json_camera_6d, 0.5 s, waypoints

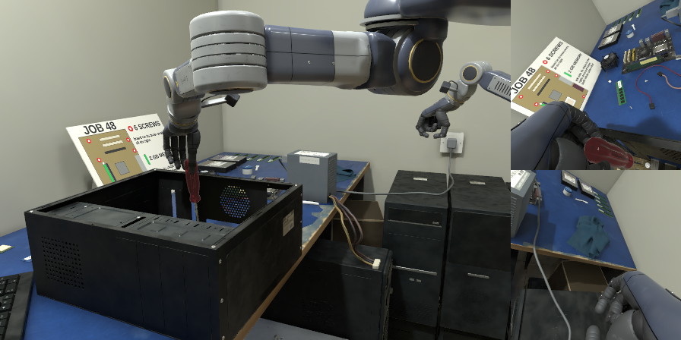R 567 -99 1298, 2 97 23, -54 -18 82, 8, tips 18 31 106, 18 63 108, 7 43 74, -10 40 66, -22 39 60. L -153 -9 954, 1 94 34, 29 32 -90, 22, tips 15 -29 124, 21 -69 125, 3 -65 125, -13 -62 121, -28 -65 109. Base. Camera 411, -2 -97 -24
{"right": {"position": [0.567, -0.099, 1.298], "rotation": [-0.840, 0.141, -0.524, -0.542, -0.185, 0.820], "gripper": 0.008, "thumb": [0.018, 0.031, 0.106], "index": [0.018, 0.063, 0.108], "middle": [0.007, 0.043, 0.074], "ring": [-0.010, 0.040, 0.066], "little": [-0.022, 0.039, 0.060]}, "left": {"position": [-0.153, -0.009, 0.954], "rotation": [0.956, -0.110, 0.272, 0.293, 0.321, -0.900], "gripper": 0.022, "thumb": [0.015, -0.029, 0.124], "index": [0.021, -0.069, 0.125], "middle": [0.003, -0.065, 0.125], "ring": [-0.013, -0.062, 0.121], "little": [-0.028, -0.065, 0.109]}, "base": [0.000, 0.000, 0.000]}

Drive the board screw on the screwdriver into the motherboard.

{"right": {"position": [0.567, -0.100, 1.298], "rotation": [-0.840, 0.141, -0.524, -0.542, -0.185, 0.820], "gripper": 0.008, "thumb": [0.018, 0.031, 0.106], "index": [0.017, 0.064, 0.108], "middle": [0.006, 0.043, 0.073], "ring": [-0.010, 0.040, 0.065], "little": [-0.021, 0.039, 0.059]}, "left": {"position": [-0.150, -0.010, 0.953], "rotation": [0.625, -0.265, 0.734, 0.779, 0.167, -0.604], "gripper": 0.007, "thumb": [0.020, -0.066, 0.108], "index": [0.020, -0.041, 0.114], "middle": [0.005, -0.054, 0.120], "ring": [-0.013, -0.063, 0.121], "little": [-0.028, -0.066, 0.109]}, "base": [0.000, 0.000, 0.000]}
